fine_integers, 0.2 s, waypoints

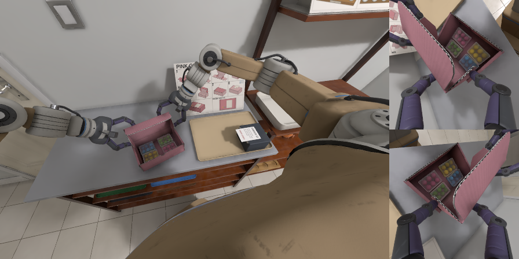R 485 -146 169, 18 55 -81, 60 60 54, 63, tips 0 -41 146, 0 38 147. L 487 19 169, 17 -55 -82, -59 61 -54, 61, tips 0 39 146, 0 -38 147. Base. Head -32 52. Camera 85 -40 599, 52 -32 -79, -52 -85 0
48490,-14572,16891,-10312,-27833,-9505,6279,0,-4104,14647,0,3835,14687,48704,1939,16901,10089,-27899,9461,6094,0,3918,14602,0,-3836,14653,0,0,0,-5514,9012

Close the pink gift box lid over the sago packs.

46136,-14459,15212,-8595,-29409,-11221,6216,0,-3989,14648,0,3785,14696,46343,1768,15232,8436,-29465,11190,6311,0,4063,14602,0,-3899,14658,2,0,1,-5502,9010
